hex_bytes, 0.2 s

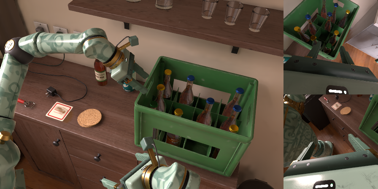R -40 635 317, -59 64 49, 71 12 70, 110. L 16 584 602, 70 71 -3, -5 1 -100, 61. Camera 1750, 1 73 68, 100 -1 0

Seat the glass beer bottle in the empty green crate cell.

8008008008008008000007EC7FF6B58028C97F4724
